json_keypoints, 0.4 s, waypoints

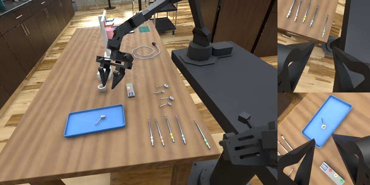R 584 -205 936, 37 45 -81, 76 -65 -2, 40. L 294 145 954, -2 -54 -84, -100 4 0, 40. Camera 537 320 1315, -10 -76 -64, -98 19 -7
{"right": {"points": [540.0, -259.1, 1033.7, 561.2, -185.7, 936.5, 606.6, -224.6, 935.4]}, "left": {"points": [297.2, 209.3, 1055.0, 264.2, 146.4, 953.7, 324.5, 143.8, 953.6]}}

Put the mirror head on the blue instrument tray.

{"right": {"points": [527.5, -271.8, 1048.9, 548.5, -198.4, 951.7, 593.8, -237.3, 950.4]}, "left": {"points": [297.1, 209.3, 1055.0, 264.3, 146.3, 953.7, 324.5, 143.7, 953.7]}}
